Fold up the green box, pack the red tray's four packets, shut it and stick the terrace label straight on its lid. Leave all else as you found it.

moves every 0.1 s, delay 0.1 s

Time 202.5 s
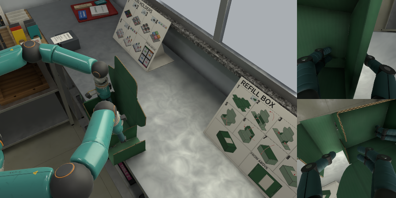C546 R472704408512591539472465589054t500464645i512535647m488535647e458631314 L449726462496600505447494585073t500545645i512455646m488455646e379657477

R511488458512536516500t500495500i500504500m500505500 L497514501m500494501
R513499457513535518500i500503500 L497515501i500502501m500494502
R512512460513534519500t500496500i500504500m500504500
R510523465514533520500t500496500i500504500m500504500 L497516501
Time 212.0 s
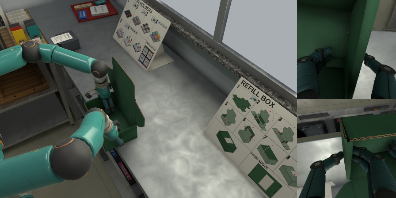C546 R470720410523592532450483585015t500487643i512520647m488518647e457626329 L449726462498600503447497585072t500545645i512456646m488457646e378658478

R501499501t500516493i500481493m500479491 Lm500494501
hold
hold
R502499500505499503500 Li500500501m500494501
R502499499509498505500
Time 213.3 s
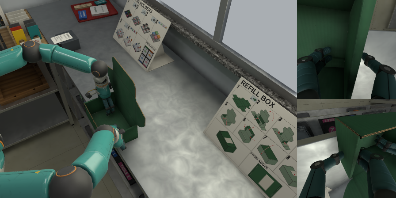C546 R470719409510583555450456575014t500487643i512518647m488518647e458632314 L449726462498600503447497585073t500545645i512454647m488456647e378658478

hold
R500500500t500508497i500491497m500489496 Li500503501
R500502500t500500499i500499500m500499500
R500503501498500499500t500499500i500502500m500502500
R499504502495501498500i500501500m500501500 Li500504501
R499507503491502496500t500499500i500501499m500501499
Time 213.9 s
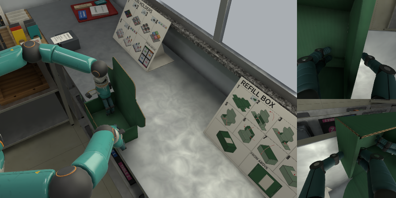C546 R470720409510584554450457575017t500485643i512520647m488519648e458632315 L449726462498600503447497585073t500545645i512455647m488456647e378658478

R498510504488502494500 Li500504500
R498511504485503493500t500496500i500503499m500503499
R498511504484503492500t500496500i500504500m500505500 Li500504500
R498511505485503492500t500493501m500505500
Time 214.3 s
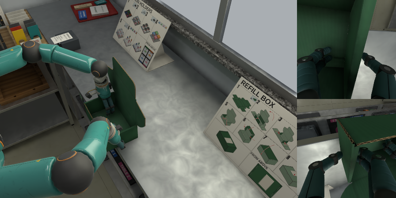C546 R470722410519590540450474582023t500482644i512523647m488521647e458629324 L449726462498600503447497585073t500545645i512455647m488456647e378658478

R499510504486503492500t500492502i500503500
R500508503489503494500t500492502m500500499 Li500505500
R500505502493502496500t500501502m500494500
R500503501498500499500t500504501m500494500
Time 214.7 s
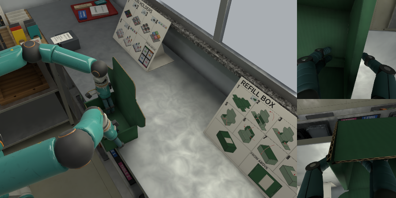C546 R469726411530593520452496587036t500474645i512528647m488526647e456628338 L449726462498600503447497585073t500545645i512455647m488456647e378658478

R501501499502499501500t500505500m500501500e500497497
R502501498504499503500t500507499m500502499e502499490
R502500498505499503500t500507499
R502501498506499503500t500501500m500498500 Li500502500m500494500
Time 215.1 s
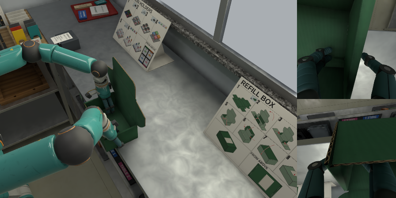C546 R469726411529593521451495587032t500478646i512528647m488525647e456628338 L449726462498600503447497585072t500545645i512457647m488455647e378657478

R502499499507499504500t500507497i500492498m500490498
R502499499506499504500t500515493i500485496m500483495 Li500501500
R502500499506499503500t500522489i500481494m500479493
Rt500520491m500482494
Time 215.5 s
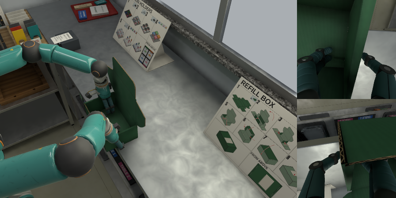C546 R469726410524592530451485586024t500482645i512524646m488522646e458629332 L449726462498600503447497585072t500545645i512457646m488455646e378658478

Rt500520491m500481494 Li500500501
Ri500484495
Lm500495501
Li500500501
hold
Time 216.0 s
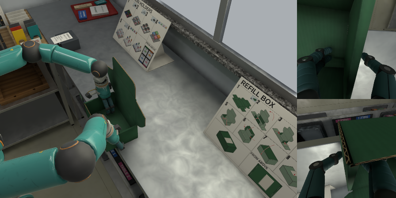C546 R470726410523592533450482585022t500483644i512523646m488521646e458630330 L449726462498600503447497585072t500545645i512457646m488455646e378658478

Rt500515494i500489497m500486495 Li500499501
R500501501t500505498i500496499m500495499
Rt500499500i500501500m500501500
R499500502t500498500i500502500m500502500 Lm500496501
R499498503499500500500t500501500i500501500m500501500
R499494503497500499500t500500499i500501500m500501500 Li500498500
R499491504497500499500t500498499i500504500m500504500
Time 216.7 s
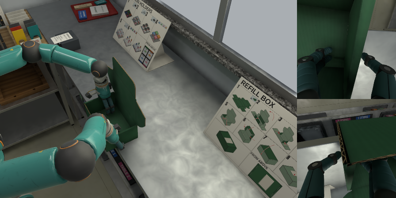C546 R469726411523592533450482585027t500479645i512524646m488523647e458630330 L449726462498600503447497585072t500545645i512457647m488455646e378658478

R498489505497501498500i500501500
R498489505496501498500 Li500497500
R499491504 Li500497501
R499494503498500499500i500499500 Lm500497501
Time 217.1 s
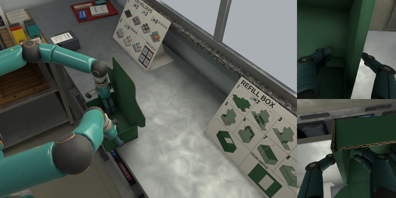C546 R468722412526593527451488586035t500474645i512526646m488526647e457627333 L449726462498600503447497585072t500545645i512457646m488455646e378658478

R500497503t500505499 Li500496501
Rt500506498
Rt500507498
Rt500508498
